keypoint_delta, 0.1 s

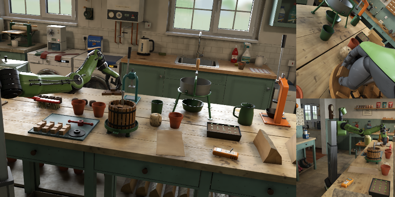R -176 544 1728, 3 100 -1, 99 -3 12, 23, tips 15 29 124, 23 67 125, 6 67 124, -10 43 56. Base. Camera 766, 2 33 95, 100 -7 0

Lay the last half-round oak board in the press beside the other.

R555487472516500523487500512t502525491i498486496m499487495r500500500 B500500500
